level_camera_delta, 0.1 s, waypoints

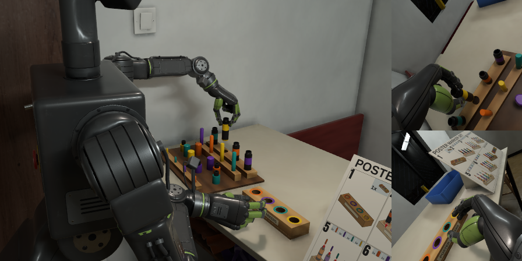R 159 555 939, 67 28 69, 72 -1 -70, 32, tips 15 23 124, 23 70 126, 6 71 125, -10 40 66, -21 39 60. L 116 503 1403, 0 100 0, -100 0 0, 17, tips 15 -31 124, 24 -62 125, 6 -63 125, -10 -40 61, -21 -40 55. Base. Camera 1405, 1 36 93, 100 -2 0

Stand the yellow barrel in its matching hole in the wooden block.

R499500500500500500501t500501499m500500500r500500500l500500500 L506479482501500500485t501491498i499505499m500504498r500500498l501500500 B500501500
